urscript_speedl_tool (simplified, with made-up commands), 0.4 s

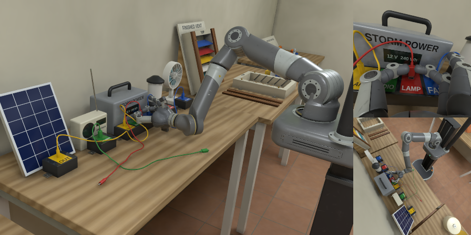R -119 568 1459, -83 7 55, 54 -13 83, 10, tips 0 -18 157, 30 95 176, 0 15 160, -30 99 175. Base. Camera 646, 3 37 93, 100 -9 0

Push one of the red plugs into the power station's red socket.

speedl(in_tool([-0.006, 0.000, -0.002, 0.00, 0.00, 0.00]), a=5)
rq_move(255)
set_thumb([0.000, 0.000, 0.000])
set_index([0.000, 0.000, 0.000])
set_middle([0.000, 0.000, 0.000])
set_ring([0.000, 0.000, 0.000])
set_base([0.000, 0.000, 0.000])
